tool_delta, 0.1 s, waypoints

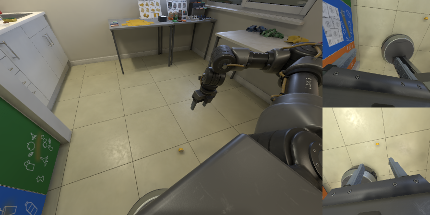R 213 472 468, -6 99 13, 93 0 37, 70. L -439 265 0, 0 100 0, 98 0 21, 110. Base. Head -32 46. Camera 1178, 0 72 69, 100 0 0

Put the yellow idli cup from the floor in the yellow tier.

R499500506499500500500 L500500506500500499500 B500500500 E501500
